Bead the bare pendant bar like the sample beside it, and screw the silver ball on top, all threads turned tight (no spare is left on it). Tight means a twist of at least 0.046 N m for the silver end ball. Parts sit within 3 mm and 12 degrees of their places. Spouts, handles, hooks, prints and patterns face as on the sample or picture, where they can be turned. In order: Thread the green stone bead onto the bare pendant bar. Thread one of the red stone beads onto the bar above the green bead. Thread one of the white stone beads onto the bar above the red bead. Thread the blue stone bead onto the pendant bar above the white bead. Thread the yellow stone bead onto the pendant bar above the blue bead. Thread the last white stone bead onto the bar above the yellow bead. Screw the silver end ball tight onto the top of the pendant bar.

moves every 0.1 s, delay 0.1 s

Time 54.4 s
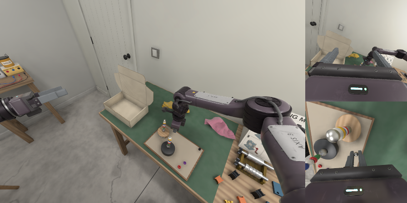C542 R534662355500600500531500595013e581564304 L416568338570507571568463437110e385602227

R487459474499451500500e502458500
R489465475499453500500e497460499
R490472476499457500500e496466498
R490479477499463500500
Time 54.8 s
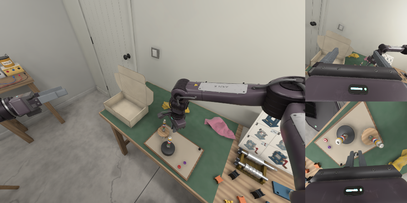C542 R528644344500600500459500591013e584547304 L416568339570507571568463437110e385602228

R491486478500469500500
R491493481500475500500
R492498484499480500500
R495501487499486500500
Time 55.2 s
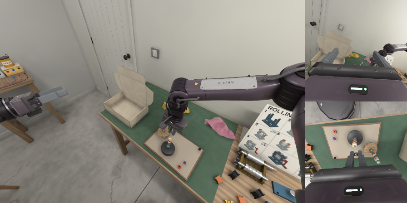C542 R524638335500600501420500561013e584539303 L416568339570507571568463437110e385602228

R497501492500492500500
R499500496
hold
R501499499500500501500
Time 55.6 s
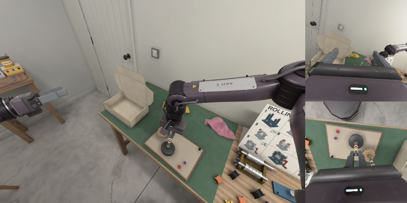C542 R522638331501600500412500548013e583539303 L416568339570507571568463437110e385602227

hold
hold
R501502498
R501505498
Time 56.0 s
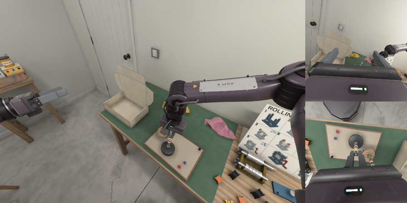C542 R522638331500600500412500548013e584539303 L416568339570507571568463437110e385602227

R501505498
R501504499
R501504499
R501503499500502500500
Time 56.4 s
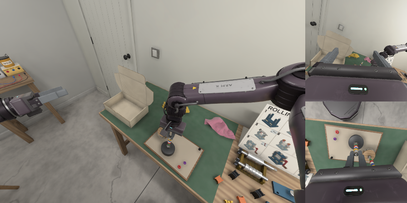C542 R522640331500600500412500548013e583540303 L416568339570507571568463437110e385602227

R500502498500513500500
R500502499500527500500
R500502499500540500500
R500502499500550500500
